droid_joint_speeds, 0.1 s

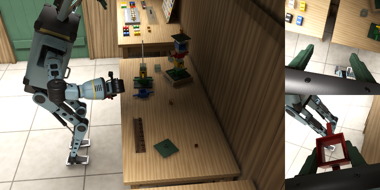R joints 87 84 -70 99 -45 96 -104, 343 -388 980, -37 68 -64, 88 48 0, 55. L joints 151 83 -78 125 106 -108 -136, 356 397 1222, 44 -1 -90, -1 -100 1, 80. Torso joints 434. Base. Camera 443 -1715 1968, 7 79 -61, 99 -10 -1

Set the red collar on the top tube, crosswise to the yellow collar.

[0.00, -0.01, 0.00, 0.01, 0.00, 0.00, 0.02, 0.58, -0.01, 0.01, -0.01, -0.01, -0.01, 0.01, -0.02, 0.27, 0.000, -0.002, 0.041, -0.05]
